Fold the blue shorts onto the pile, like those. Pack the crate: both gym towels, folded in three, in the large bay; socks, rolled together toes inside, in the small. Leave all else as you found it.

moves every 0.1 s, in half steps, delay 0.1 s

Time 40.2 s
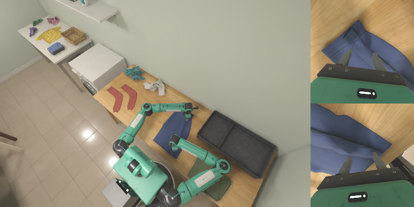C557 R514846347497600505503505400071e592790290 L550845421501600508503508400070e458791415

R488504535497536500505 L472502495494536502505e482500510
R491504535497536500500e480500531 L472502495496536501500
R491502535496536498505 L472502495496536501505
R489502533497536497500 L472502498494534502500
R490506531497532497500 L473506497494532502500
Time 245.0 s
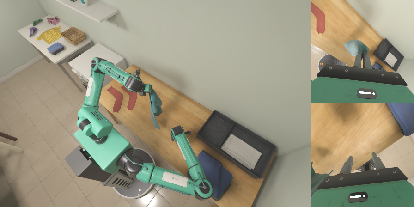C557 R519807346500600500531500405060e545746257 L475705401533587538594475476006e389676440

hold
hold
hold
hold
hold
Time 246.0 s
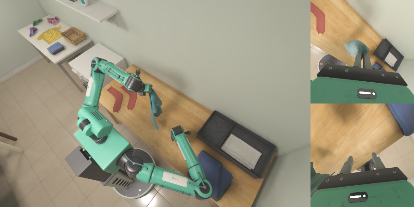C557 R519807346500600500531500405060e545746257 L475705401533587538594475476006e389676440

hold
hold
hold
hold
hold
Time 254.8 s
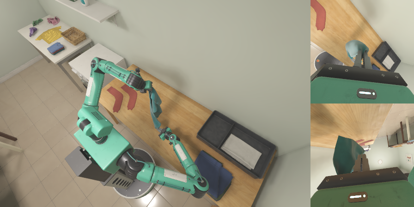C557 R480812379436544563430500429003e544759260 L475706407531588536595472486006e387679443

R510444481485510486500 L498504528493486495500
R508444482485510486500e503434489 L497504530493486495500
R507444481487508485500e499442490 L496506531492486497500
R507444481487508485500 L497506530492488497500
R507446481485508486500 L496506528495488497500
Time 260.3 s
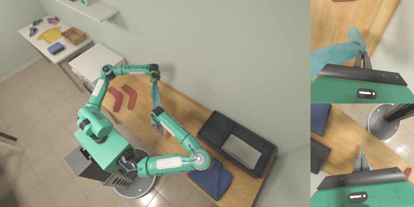C557 R488765358501600492400500493003e541698286 L480765473498597525544478587006e388713460

hold
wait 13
R496500498 L494500500
R484506501500498500500 L476506500
R471512504503496500500 L455512500497500500500
R466514507503496500500 L446514503
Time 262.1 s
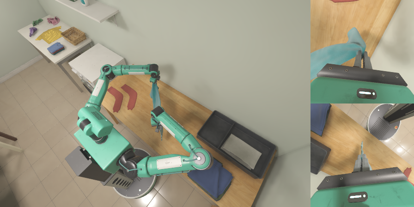C557 R487766358500600492400500493003e541698288 L478765473498597525544478587006e386713461

R464516505503496500500 L446514503
R467516505503496500500 L448516501
R469516504503496500500e496496531 L449516500499500501500
R469516504501494501500e496494531 L449514500
R469516504503494500500 L448514501497500500500
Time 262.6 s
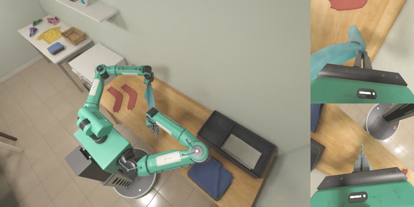C557 R478770360501600495401500488003e540697296 L464770474498597523544480587006e372716465

R469516504503496500500 L448516501
R467514505503496500500 L448516501e456506505
R469514504503496500500 L448516501
R467516503503494500500 L448514501497498500500
R467516503501494501500 L449514500
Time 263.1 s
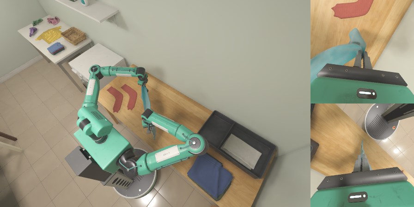C557 R470775361501600497401500484003e538696305 L450775475499597522544481587006e358718467

R469516504503494503500 L449514500
R469516504504496502500 L449516500499500501500
R469516504503496500500 L449516500
R469516504503494500500 L449516500
R473518503503494500500 L455518500497500500500
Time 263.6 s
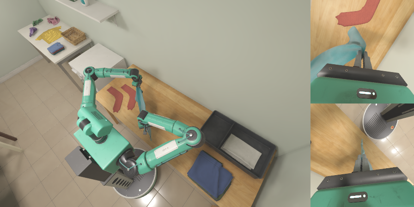C557 R461780363500600499402500479003e535697315 L436780476499598521544482588006e344722467

R493530504501496504500 L480528502e489510499
R514542504500498506500 L511540503e517506504
R530548503498500507500e522540486 L530546503501500501500e533514510
R531548502500500508500e522540483 L530548503e534520505
R525548501500500508500e522542483 L524548503e532520506
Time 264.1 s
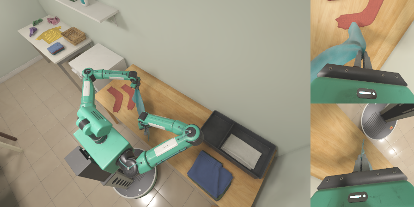C557 R461790365497600499403496476003e537703319 L434789477499598519544483588006e342725467

R524546503498500507500 L524544503e532520506
R528542504498500507500 L529540506500500497500e537518505
R532536503498500507500 L532536506
R524522503500500506500 L524520503
hold
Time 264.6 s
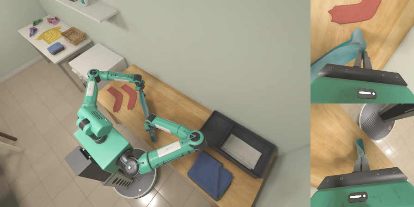C557 R469802367489599497403489477003e542714313 L441802479499598519544483588006e351730468

hold
hold
hold
hold
R503498497 L502498496
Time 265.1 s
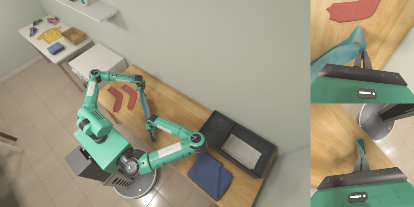C557 R470803367488599497403488477003e543715312 L442803479499598519544483588006e352730468

R502498496 L502496496
hold
R499498496500498500500
hold
R499500499 L500498497
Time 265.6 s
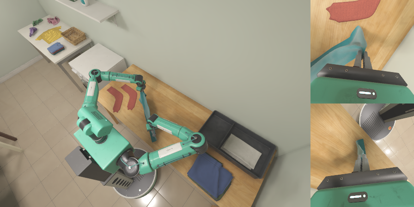C557 R471803366488599497404488476003e543715312 L443803479499598519544483588006e352730468

hold
hold
hold
R517514501498500504500 L515514502500500497500
R534530505498500507500 L532532506
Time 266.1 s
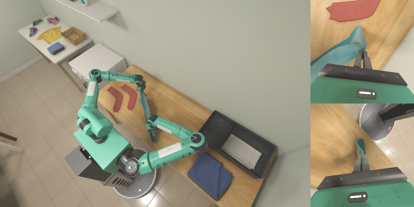C557 R471803367488599497404488476003e543715312 L443803479499598519544483588006e352730468

R541540506498500510500 L541538506500500497500
R541538506498500510500 L541536506499500496500
R538538506498500510500 L539534508
R536536508500500508500 L536536508502502496500
R538536506500500508500 L538536506502502496500e543518497
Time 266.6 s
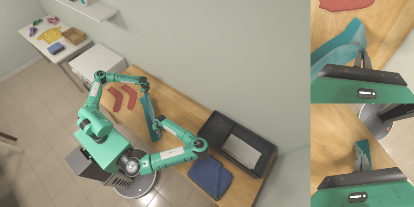C557 R481813369480598495405479477003e546724305 L453813482502598519543482588006e362736469

R538538506498500510500 L538536506499500496500
R538536506498500510500 L539532508500500494500
R538534506498500510500 L538534509502500493500
R538532506498500510500 L538530509502500493500
R536532508497500511500e501526499 L536530508502500493500
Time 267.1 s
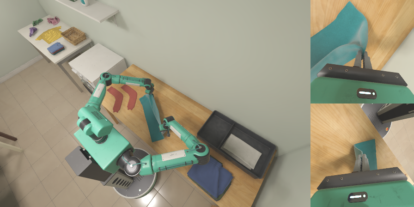C557 R492823372471596493407471477003e548733300 L464823484507598519543480588006e371742468

R536532508497500511500e500524506 L536530508500500492500
R538532506498500510500 L538532506500500492500
R538532506498500510500 L539532508502500493500
R538532506497500511500 L538532509500502494500
R538532509497500511500 L538530509502502493500
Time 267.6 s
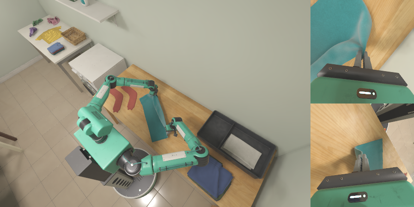C557 R503832374462592490411461478003e548740300 L475832487513597519542477588006e380749465

R538532509498500510500 L536532508502500493500e539524484
R535530506498500510500 L536528508502500493500e541524482
R535528506498500510500 L538528506502500493500e539526481
R536528508498500510500 L536526508503500492500
R536530508497500508500 L536526508503500492500
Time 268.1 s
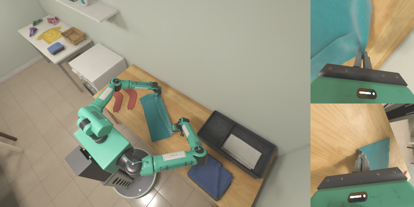C557 R514841377453587488415452479003e547748302 L486841490518596520541474587006e390755461

R536528508498500507500 L536526508502500493500
R535528506498500507500 L536526508502500493500
R535528506498500510500 L536526508505500493500
R534526507498502510500 L534524507505500493500
R520514504 L520514504
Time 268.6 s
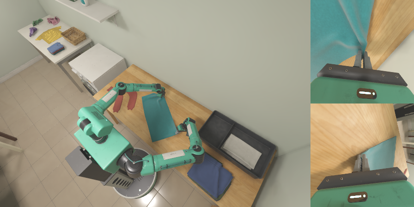C557 R524850380446583486420444480003e545756307 L497849492524595522540470587006e400763455

R506502500500500500500
L496496498
hold
hold
hold
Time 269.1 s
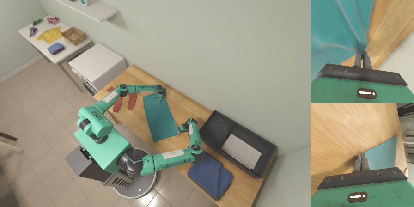C557 R527851380444582486420443480003e545758308 L499851493526594523539468586006e402765453

L497498500
hold
hold
hold
hold
R500500500500500500510 L497500500500500500509
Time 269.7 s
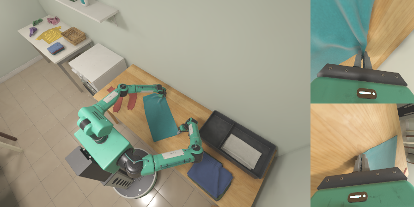C557 R527852380444582486421443480003e545758308 L499851493526594523539468586006e402765453

R501500499500500500509 L497500503500500500524
R503500500 L497500503
R503500500500500500506 L499500501500502500515
R503500500 L499500501
R503498500500500500506 L497498503
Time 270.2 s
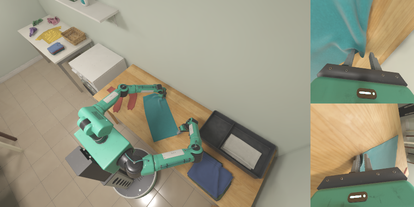C557 R528852380444582486421443480018e544759308 L500852494526594522540469586045e403766453

R513492502 L496488498
R522486507 L493474495501500499504
R526482508 L492466494
R527482506500500500503 L492466494500500500503e494478508
R527484506 L492468491
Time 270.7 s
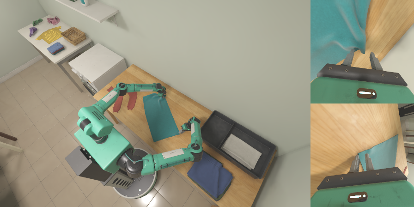C557 R534850382444582486421442480022e544759310 L499847493527594523540468586053e400763455

R525482507500498497506 L490466492
R515470511505492490500 L482462486500510506500
R502458514511488485506 L474460480501522510500
R498452515512484484500e506458497 L468456480502526511500
R496452517514482482506e505458506 L467456478502526511500
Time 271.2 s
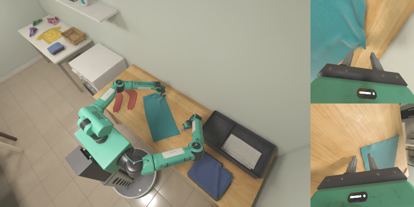C557 R538842385451586487418450472034e545754310 L495837490524595521550470581052e395756459

R498452518514484482500 L468458480502526511500
R498452518514484482506 L470460479501526513500
R498452515512484481500 L471456477501526513500
R498452515511484482506 L469456477501526513500e485468508
R496454517512484484500 L468458480501526513500
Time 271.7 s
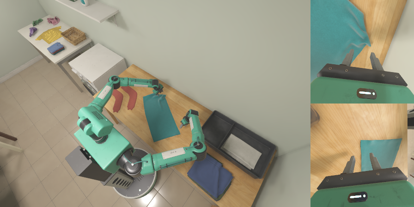C557 R538829390469595492417469454052e547742308 L487826484518597517572475565052e388748463

R496456517512484484500 L471460480501524510500
R498472510508490490500 L482476486501514507500
hold
R499498499500500500500
hold
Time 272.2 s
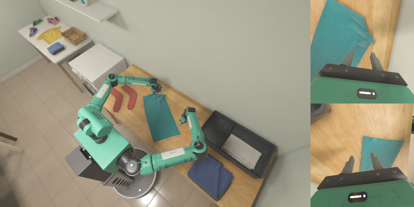C557 R538822393478597496419479445052e547736307 L482820481513598516582480554052e385742465

R497498500500498500500 L496498496500502500500
R493500507503490497500 L488498478501514501500
R485504516503480495500 L482500459500526503500
R482506519503476495500 L478502452500530506500
R483506520504474496500 L480504451500532506500e496494501
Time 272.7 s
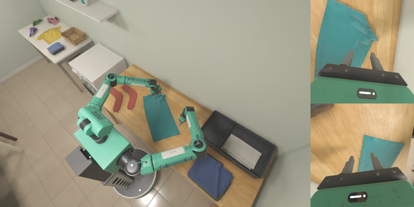C557 R536823395481598495425482436052e546736309 L480820476514598514588481543052e383742465

R483504520504474496500 L480504451501532504500
R483504520503476495500 L480502451501532504500
R482506519503476495500 L480504451500532506500
R482504519504474496500 L481502449501532507500
R483504520504474496500 L480502451503530506500
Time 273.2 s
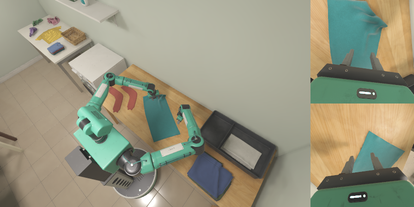C557 R532825401486599494442487420052e545737316 L475821463513599511598486514052e379740466

R483504520504476496500 L480502451501530504500
R485504519503476495500e493504517 L481504452500530506500e503496500
R485504519503476495500e490502528 L481504452500532506500e507492499
R482504519504476496500 L481500452500532506500e504500499
R482504519504476496500 L480500451500532506500e504502499
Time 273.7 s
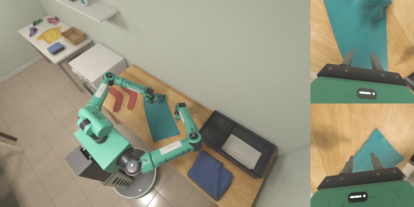C557 R528827407492600495462493408052e542738322 L470823449511599509598491484052e379739466

R482508519503474495500 L479504449503532506500e507498499
R485506519503474495500 L480504451503530506500
R485504519504476496500 L483504451500530506500
R483504520506476495500 L483502451500532506500
R483506518506476495500 L480502451501532504500
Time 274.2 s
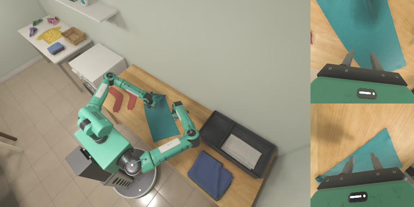C557 R523829412497600498484497401052e540739327 L465824436508599507590496456052e380739466

R483506518504476496500 L480504451501532504500
R485512516503478497500 L484516452500532506500
R488522514501482499500 L487530455497532505500e522510494
R490526509500484500500 L488536457497532505500
R488526508500484500500 L488534457498532504500
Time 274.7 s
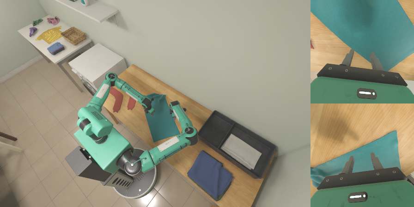C557 R520833417500600500505500400052e538741332 L461829424505600505572500430052e384740465

R488524508500484500500 L488534457497534503500
R487524509500482500500 L488534457497534503500
R487526512500482500500 L487536458497532503500
R488526511500484500500 L489534458497532503500
R487526509500484500500 L488534457498534504500
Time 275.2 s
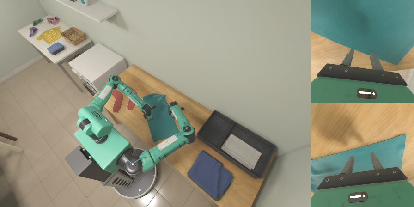C557 R517841420500600500521500402052e535746337 L458839413502600501547500412052e389746463

R490522509501484499500 L488530460498530504500e530514486
R494512505 L493518474499518501500e519508491
R497504500500498500500
hold
hold
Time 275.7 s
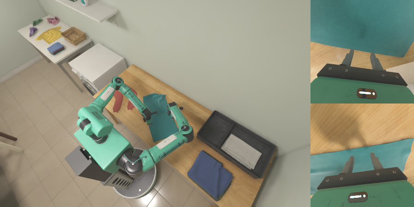C557 R515845422500600500530500405052e533749339 L457845406500600500530500405052e394749461

hold
hold
R500514497 L499516496
R501530499 L497534494
R501540499 L496540493
R504536499 L497536494
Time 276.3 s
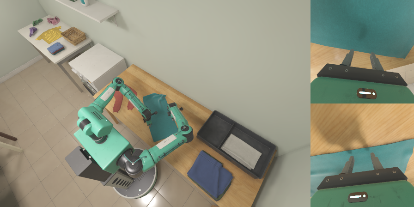C557 R516848422500600500530500404052e532752340 L457848405500600500530500405052e395752460

R503526497 L499524496
R500512497 L499514496
R497508497 L499510499
R497508497 L499508499
R497512497 L499508499
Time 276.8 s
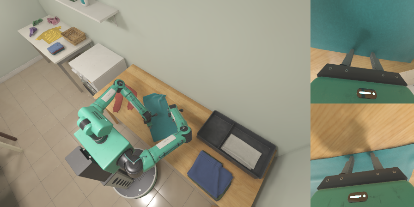C557 R516855422500600500530500404052e531756341 L457855405500600500530500405052e395756459

R497516497 L499510499
hold
hold
R497516497499500501493 L500506500499500501493
hold
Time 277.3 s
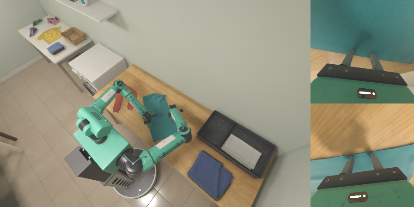C557 R516855422500600501530500404052e531756341 L457856405501600500530500405053e396757459

hold
L499506499
R499516496499500499494 L499506499500500500494
hold
R497516494499500501494 L499506499500500500494
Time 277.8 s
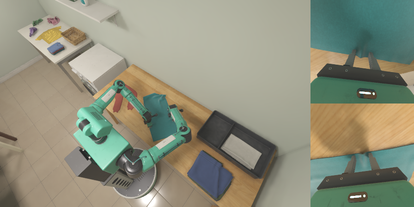C557 R516855422500600501530501404040e530756341 L457856405500600500530500405040e396757459

hold
R497516494497500500493 L499506499499500501494
hold
R499516496500500500494 L497506500500500500494
hold
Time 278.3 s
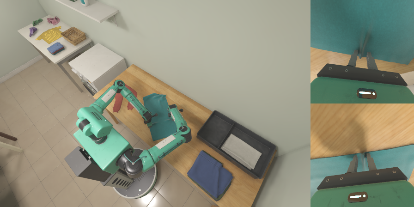C557 R516855422500600500530500404028e530756341 L457856405500600500530500405029e396757459

R499516493497500500494 L499506499500500500494
hold
R499516496500500500493 L499506499499500501493
R499516496500500500500
R499516493497500500495 L497506497500500500496
